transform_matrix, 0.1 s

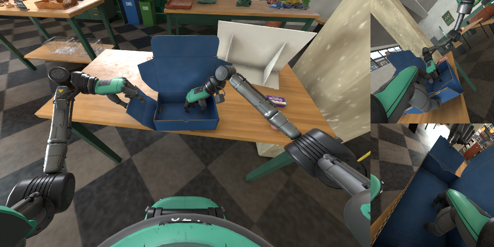R 529 -45 819, 0 -5 -100, 14 99 -5, 28, tips 15 17 124, 15 77 125, 6 43 74, -10 40 66, -22 39 60. L 485 189 917, 5 -54 -84, -8 84 -54, 30, tips 15 -15 125, 15 -77 125, 6 -44 75, -10 -40 66, -22 -39 60. Base. Head 0 46. Camera 140 0 1263, 58 0 -81, 0 -100 0
right matrix: -0.990 0.140 -0.001 0.529 0.139 0.989 -0.046 -0.045 -0.006 -0.045 -0.999 0.819; gripper: 0.028; thumb: 0.015 0.017 0.124; index: 0.015 0.077 0.125; middle: 0.006 0.043 0.074; ring: -0.010 0.040 0.066; little: -0.022 0.039 0.060
left matrix: -0.996 -0.082 0.048 0.485 -0.095 0.839 -0.537 0.189 0.003 -0.539 -0.843 0.917; gripper: 0.030; thumb: 0.015 -0.015 0.125; index: 0.015 -0.077 0.125; middle: 0.006 -0.044 0.075; ring: -0.010 -0.040 0.066; little: -0.022 -0.039 0.060
base: 0.000 0.000 0.000
head: -0.001 0.801

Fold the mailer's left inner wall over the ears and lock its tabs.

right matrix: -0.990 0.139 -0.013 0.528 0.139 0.987 -0.074 -0.046 0.003 -0.075 -0.997 0.806; gripper: 0.035; index: 0.014 0.092 0.124; middle: 0.006 0.044 0.074; ring: -0.010 0.041 0.066; little: -0.022 0.039 0.059
left matrix: -0.998 -0.057 0.022 0.498 -0.060 0.836 -0.545 0.155 0.013 -0.545 -0.838 0.937; gripper: 0.028; thumb: 0.015 -0.017 0.124; index: 0.015 -0.076 0.125; ring: -0.011 -0.040 0.066; little: -0.021 -0.039 0.060
